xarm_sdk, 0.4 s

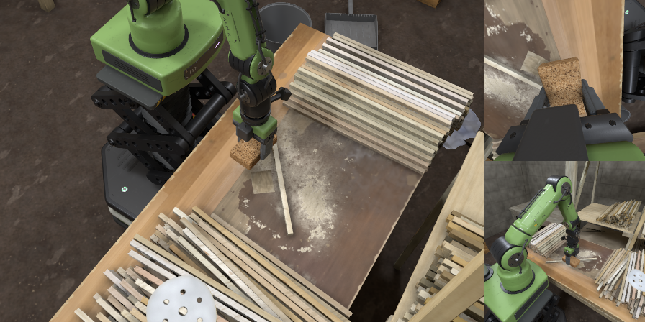R 362 -84 75, 0 0 -100, -99 11 0, 61. Camera 722 -692 1150, -29 44 -85, 84 55 0
arm.set_servo_cartesian([362.2, -84.2, 74.8, 179.8, 0.1, -96.4])
arm.set_gripper_position(550)

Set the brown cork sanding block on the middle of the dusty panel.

arm.set_servo_cartesian([458.5, -77.2, 75.5, 180.0, 0.2, -98.3])
arm.set_gripper_position(459)
